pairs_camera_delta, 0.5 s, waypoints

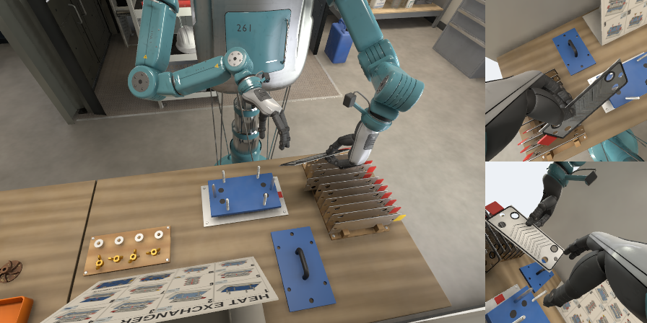R 81 -62 679, 14 89 43, 50 32 -81, 86, tips 15 -3 125, 24 97 126, 6 98 126. L 240 -21 679, -43 10 90, -16 -99 3, 0, tips 16 -42 123, 23 -56 125, 7 -55 125. Base. Camera 733, 2 -62 -79

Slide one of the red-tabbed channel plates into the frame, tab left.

R: position x=+82 y=+24 z=-19 rotation rx=-16.4 ry=+2.9 rz=-4.8 grip=+1 thumb thumb_x=+0 thumb_y=+0 thumb_z=+0 index index_x=+0 index_y=+0 index_z=+0 middle middle_x=+0 middle_y=+0 middle_z=+0 | L: position x=-25 y=+22 z=-28 rotation rx=+7.7 ry=-6.1 rz=+1.2 thumb thumb_x=+2 thumb_y=-15 thumb_z=-6 index index_x=-2 index_y=+8 index_z=-3 middle middle_x=-1 middle_y=+8 middle_z=-4 | base forward=+0 left=+0 turn_left=+0.0
